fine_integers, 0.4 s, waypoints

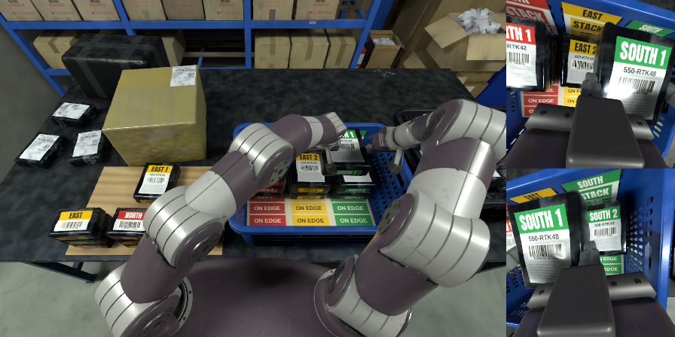R 524 -394 277, 43 16 -89, 7 -99 -14, 0. L 528 -226 273, 43 -14 -89, -7 -99 13, 0. Base. Head 0 55. Camera 16 -4 898, 57 0 -82, 0 -100 0
52358,-39389,27666,-29103,-562,-6718,0,52778,-22613,27319,29264,-579,6640,0,0,0,0,17,9628

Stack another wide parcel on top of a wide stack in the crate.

52225,-38684,27600,-28904,-640,-6614,0,52808,-23185,27746,28982,-638,6704,0,42,-324,8,11,9626
